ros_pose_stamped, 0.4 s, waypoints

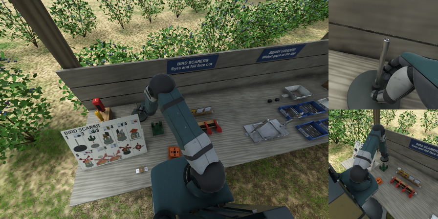R 619 259 57, 10 48 -87, 98 -20 0, 40, tips 15 19 124, 21 75 126, 4 74 125. Base. Camera 13 161 852, 59 -11 -80, -17 -98 0
pose: {position: {x: 0.6190, y: 0.2594, z: 0.0572}, orientation: {x: -0.750, y: -0.611, z: -0.197, w: 0.162}}
gripper: {position: 0.0404}
thumb: {thumb_x: 0.0154, thumb_y: 0.0191, thumb_z: 0.1242}
index: {index_x: 0.0209, index_y: 0.0747, index_z: 0.1256}
middle: {middle_x: 0.0039, middle_y: 0.0743, middle_z: 0.1254}
base: {forward: 0.0000, left: 0.0000, turn_left: 0.000}

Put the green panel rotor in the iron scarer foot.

pose: {position: {x: 0.5994, y: 0.2189, z: 0.1223}, orientation: {x: -0.764, y: -0.595, z: -0.194, w: 0.156}}
gripper: {position: 0.0410}
thumb: {thumb_x: 0.0152, thumb_y: 0.0192, thumb_z: 0.1243}
index: {index_x: 0.0208, index_y: 0.0742, index_z: 0.1256}
middle: {middle_x: 0.0041, middle_y: 0.0749, middle_z: 0.1254}
